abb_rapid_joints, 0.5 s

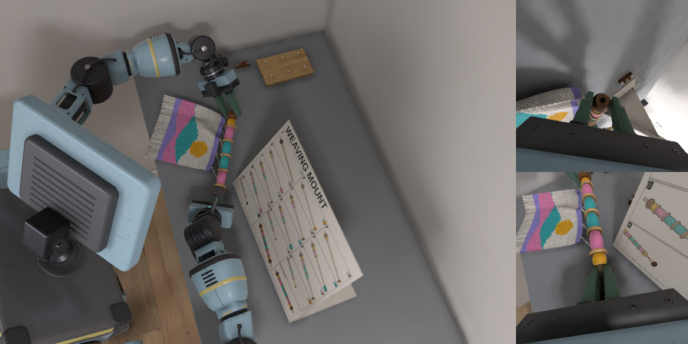R joints 107 16 -85 106 -133 56 38, 518 118 26, 41 61 -68, 84 -54 2, 10. L joints 117 49 -85 55 -48 77 40, 656 338 62, 14 -72 -68, 60 -49 63, 31. Torso joints 307. Base. Camera 337 -451 1440, 20 38 -90, 91 -41 3
T_ROB_R: MoveAbsJ [107.3,16.0,-85.1,105.7,-133.2,55.5,38.2], vmax, fine, tool0;
T_ROB_R: g_MoveTo 9.5;
T_ROB_L: MoveAbsJ [117.1,49.5,-84.7,54.9,-47.6,76.7,39.7], vmax, fine, tool0;
T_ROB_L: g_MoveTo 31.1;
Set_torso [307.0];
Set_base [0.0,0.0,0.0];

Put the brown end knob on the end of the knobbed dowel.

T_ROB_R: MoveAbsJ [107.1,16.0,-85.2,105.6,-133.5,55.4,38.2], vmax, fine, tool0;
T_ROB_R: g_MoveTo 41.5;
T_ROB_L: g_MoveTo 0.3;
Set_base [-0.2,0.1,0.0];
